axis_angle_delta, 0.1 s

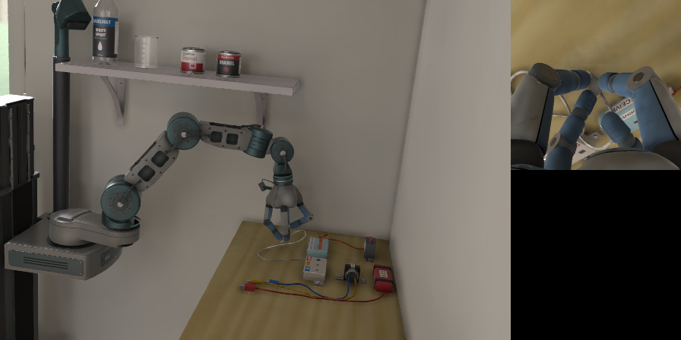R 698 87 44, 15 1 -99, 99 7 15, 23, tips 0 -21 158, 17 0 158, 0 21 124, -12 0 158. Base. Camera 801 -1598 678, -12 96 -25, 99 15 9

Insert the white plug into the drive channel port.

position: 2.0 0.0 2.3; rotation: -0.08 -0.99 0.07 7.6; gripper: 2.4; thumb: 0.0 0.0 0.0; index: -0.7 0.0 -0.3; middle: 0.0 0.0 0.0; ring: 0.8 0.0 -0.4
base: 0.0 0.0 0.0
